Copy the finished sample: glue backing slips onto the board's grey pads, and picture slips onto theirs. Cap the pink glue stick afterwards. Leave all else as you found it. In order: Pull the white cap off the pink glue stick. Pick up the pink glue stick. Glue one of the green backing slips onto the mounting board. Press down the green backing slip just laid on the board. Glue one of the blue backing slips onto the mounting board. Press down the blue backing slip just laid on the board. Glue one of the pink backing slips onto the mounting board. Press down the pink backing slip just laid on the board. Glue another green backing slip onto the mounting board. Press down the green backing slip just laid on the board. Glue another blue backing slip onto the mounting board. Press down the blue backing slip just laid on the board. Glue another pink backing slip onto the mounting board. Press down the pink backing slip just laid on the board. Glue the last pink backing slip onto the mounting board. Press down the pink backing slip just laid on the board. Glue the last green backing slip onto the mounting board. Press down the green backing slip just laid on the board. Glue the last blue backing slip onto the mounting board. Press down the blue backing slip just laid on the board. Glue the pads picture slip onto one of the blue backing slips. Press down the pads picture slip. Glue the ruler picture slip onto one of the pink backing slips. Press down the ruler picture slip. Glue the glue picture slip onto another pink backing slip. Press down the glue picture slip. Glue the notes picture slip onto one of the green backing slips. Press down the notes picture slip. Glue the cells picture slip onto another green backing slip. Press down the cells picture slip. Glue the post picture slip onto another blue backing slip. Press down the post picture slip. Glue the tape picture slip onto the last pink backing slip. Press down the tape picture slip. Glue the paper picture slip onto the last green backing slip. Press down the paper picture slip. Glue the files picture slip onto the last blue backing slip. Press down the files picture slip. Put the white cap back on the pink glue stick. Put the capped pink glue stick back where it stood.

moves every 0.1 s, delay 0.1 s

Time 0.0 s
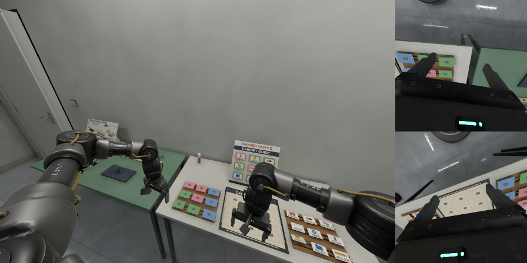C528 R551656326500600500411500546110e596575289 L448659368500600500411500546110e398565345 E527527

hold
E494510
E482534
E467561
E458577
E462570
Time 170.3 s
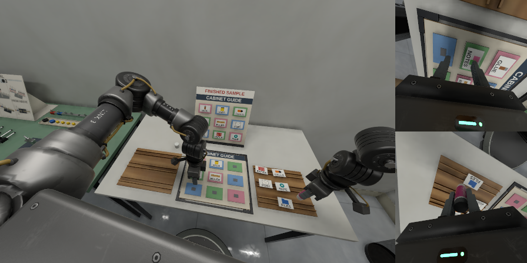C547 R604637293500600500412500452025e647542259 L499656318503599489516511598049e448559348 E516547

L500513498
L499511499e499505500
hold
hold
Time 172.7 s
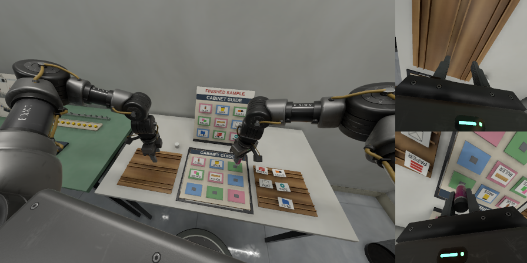C547 R550644335500600500412500452025e596546305 L449645342500600499503501600049e396546338 E516547

hold
hold
hold
hold
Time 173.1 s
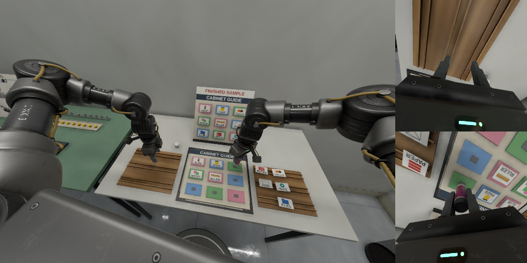C547 R550644335500600500412500452025e595548306 L449645342500600499503501600049e397546338 E516547

R500506500
R498511499
R498515499
R498512500
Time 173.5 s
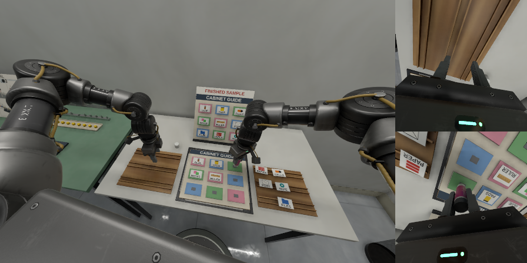C547 R549647335500600500412500452025e595549306 L449645342500600499503501600049e396546338 E516547

R500508500
R500502499
R500495496
R499489490
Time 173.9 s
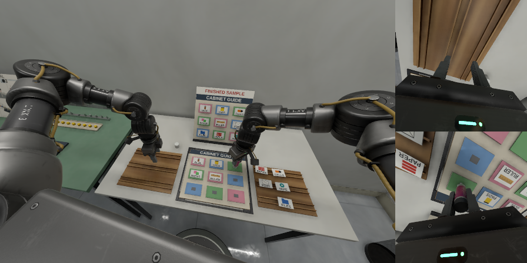C547 R549649335500600500412500452025e594551306 L449645342500600499503501600049e396546338 E516547

R497488478
R494493465e510493497
R494499459
R494502462
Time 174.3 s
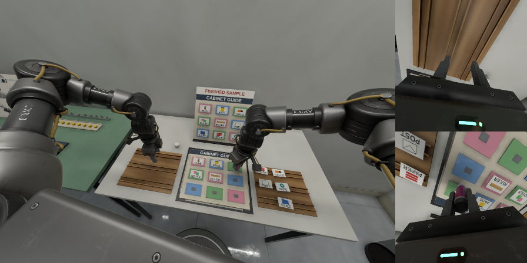C547 R547647326500600500412500452025e597550305 L449645342500600499503502600049e396547338 E516547

R496510473
R498513486
R500511495
R500503498
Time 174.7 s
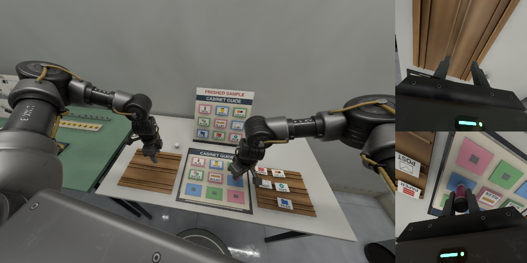C547 R546650317500600500412500452025e598553305 L449646342500600499503501600049e397547338 E516547

R499495496
R499489490
R497488478
R494492465e502495500
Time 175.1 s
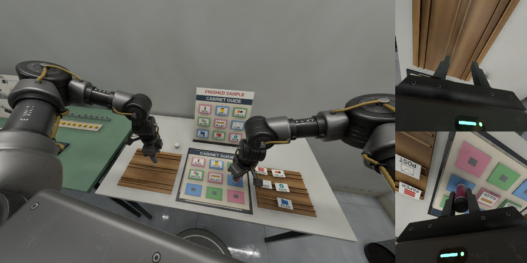C547 R546648314500600500412500452025e598552304 L449646342500600498503502600049e397547338 E516547

R493499459e497499502
R494503463
R496508474
R498514486
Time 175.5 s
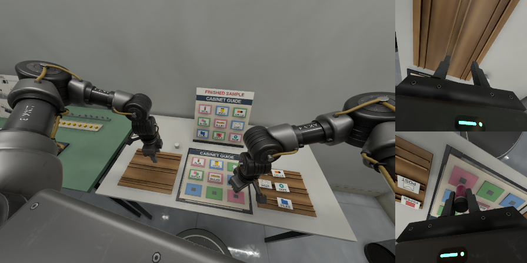C547 R543648301500600500412500452025e598552305 L449646342500600499503501600049e397547338 E516547

R500511495
R499504499
R494495501
R486488502
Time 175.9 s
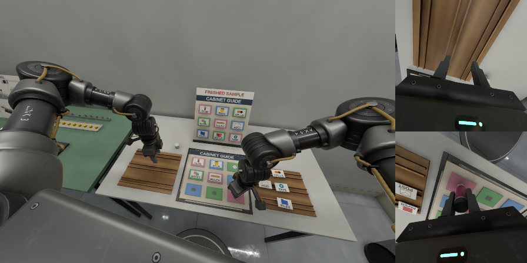C547 R543651299500600500412500452025e596555305 L449646342500600499503501600049e397547338 E516547

R471487506
R457492507
R448499508
R451502507e454502510
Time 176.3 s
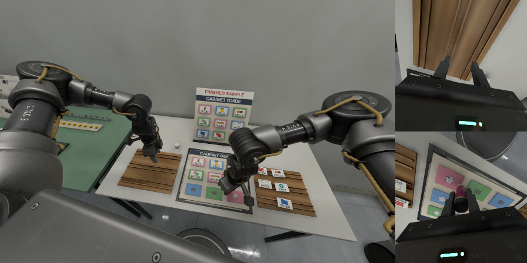C547 R531647301500600500412500452025e587553308 L449646342500600499503501600049e396547338 E516547

R465508505e466507506
R482513503500500501500e482509503
R494511501e494509501
R498505500
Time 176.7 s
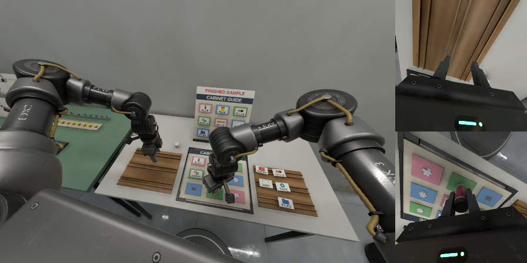C547 R520649303500600500412500452025e574553311 L449645342500600499503501600049e397546338 E516547

R494494501
R486488502
R471487505
R457493506
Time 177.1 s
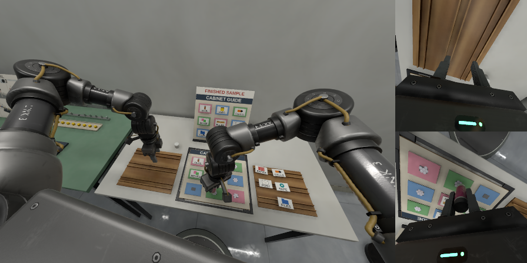C547 R516647303500600500412499452025e571553311 L449645342500600499503501600049e396546338 E516547

R449498508
R451502507
R465509505
R481514503
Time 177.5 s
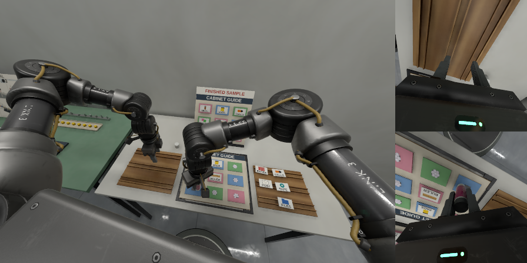C547 R498646306500600499412500452025e556553311 L449645342500600499503501600049e397546338 E516547

R494512502
R500504501
R500492499e500491501
R500481499
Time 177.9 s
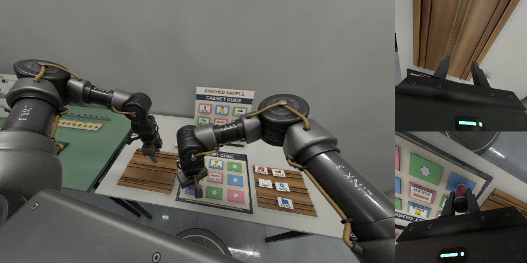C547 R495649307500600500412499452025e550556311 L449645342500600499503501600049e396546338 E516547

R500471500
R501469500
R501478500
hold
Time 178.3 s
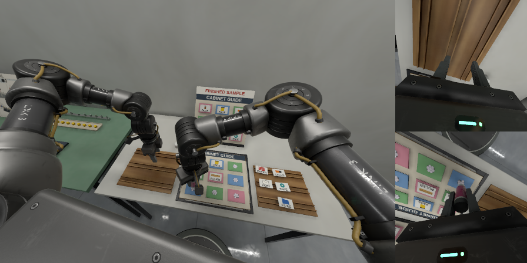C547 R495639307499600500412499452025e552549311 L449644342500600499503501600049e396546338 E516547

hold
R500500500
hold
B500500497
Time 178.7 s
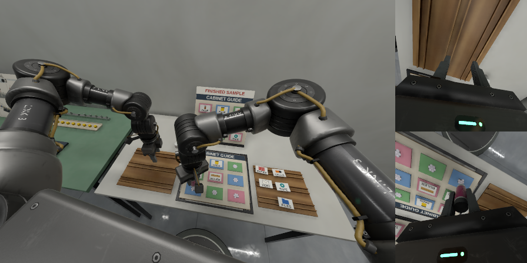C547 R495638307500600500412500452025e552547310 L449645342500600499503501600049e396546338 E516547

B500500486
B500500471
R502500500 L502500500 B500500455
B500500442
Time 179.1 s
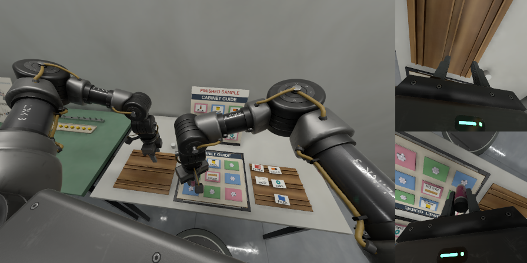C547 R496638307500600500412500452025e551547311 L449645342500600499503501600049e395546337 E516547

L503499500 B500500431
L502499500 B500500426
B500500424
B500500426
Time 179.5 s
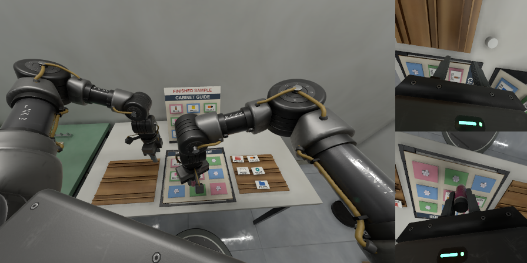C547 R495638307500600500412499452025e549547312 L449644342500600499503501600049e393546335 E516547

B500500430
B500500439
B500500451
B500500465
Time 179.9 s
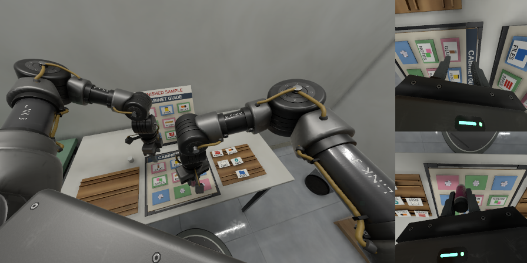C547 R495638307499600500412499452025e550547311 L449644342500600498503502600049e394546336 E516547

L498500499 B500500480
hold
R498500500
L499500500
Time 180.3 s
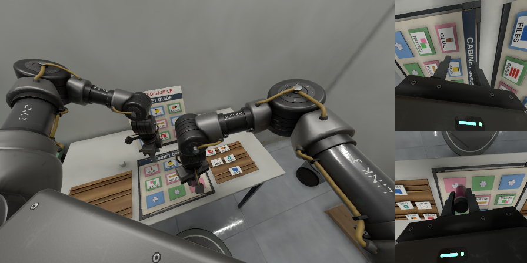C547 R495638307500600500412499452025e552547310 L449644342500600499503502600049e397546338 E516547

hold
hold
hold
R511500498 L511500502500499500500
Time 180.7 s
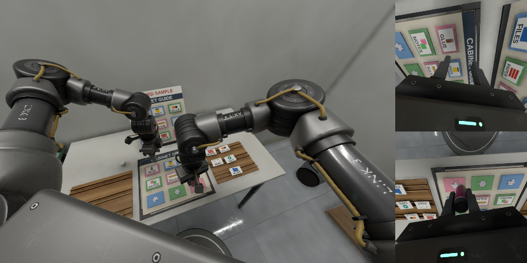C547 R495638307500600500412500452025e552547310 L449644342500600499503501600049e396546338 E516547

R524500497 L523501505500497500500
R541500495e537491502 L539502509500495500500
R553500495e545482500 L550502512500494500500
R559499494 L556502513501493500500
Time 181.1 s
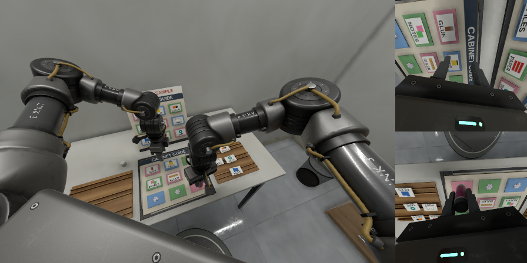C547 R505638305500600500412500452025e559546311 L459645344500600498499502600049e404546341 E516547

R559499493 L557502513501492500500
R559499492 L557503513500492500500
R560499492 L557503514500493500500e556502509
R560499493 L558503514500493500500
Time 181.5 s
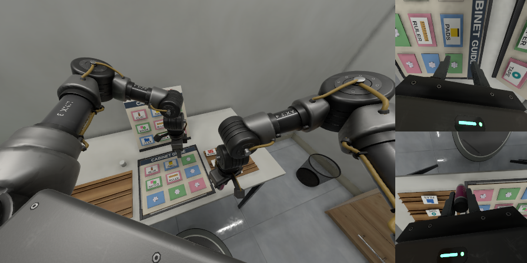C547 R527638303499600500412499452025e579543309 L480646349500600499489501599049e424548347 E516547

R560500493 L558503513501493500500
R559501493e558496477 L557503513501492500500
R559499493 L557502513501492500500
R559499493 L557502514501492499500
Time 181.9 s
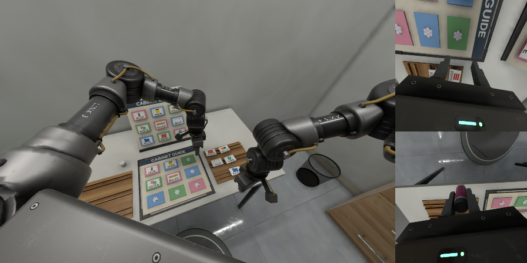C547 R549638300499600500412499452025e601542303 L501647354499600499479501598049e445550348 E516547

R560499492 L557502514501493499500e557505489
R560500492 L557503514501493500500
R560499493 L557503513501493500500
R560499493 L553507512501493500500
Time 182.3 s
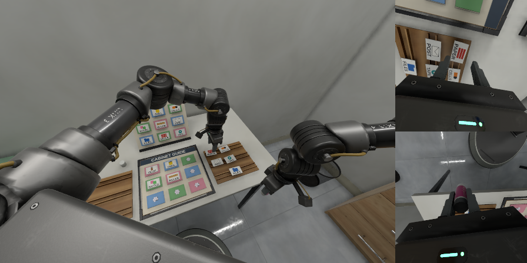C547 R572638297499600500412499452025e623541289 L523648359500600499470501595049e467553344 E516547

R559499493e542498452 L545511511501494500500
R557500493 L530516508
R553500494 L516518504501498499500
R542499495 L505514503
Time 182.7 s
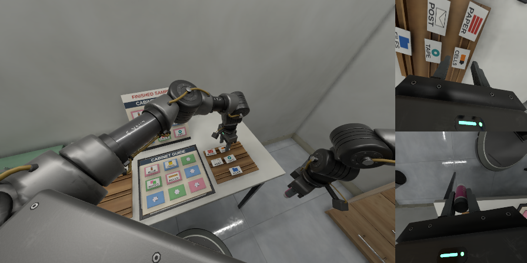C547 R593637294499600500412499452025e639541271 L538653363499600500464500593049e488559334 E516547

R530499497
R515499498 L499501501
hold
hold
